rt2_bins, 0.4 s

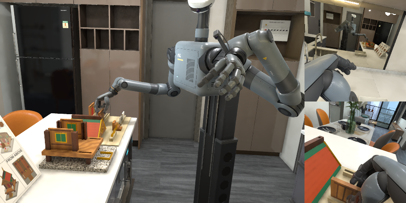R 475 -416 1017, 18 37 -91, 90 -43 0, 20, tips 16 27 123, 25 65 125, 6 63 124, -13 40 67. L 330 492 1362, 75 -3 -66, -15 -98 -13, 96, tips 17 13 122, 29 -106 123, 6 -107 125, -18 -107 121. Base. Camera 733 1045 1493, -37 -89 -27, -93 37 3

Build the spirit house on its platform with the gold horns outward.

0 128 128 126 128 128 128 234 128 132 128 128 123 128 128 123 128 128 128 128 128 128 128 128 128 128 0 128 128 128 128 128 128 128 128 128 128 128 128 128 128 128
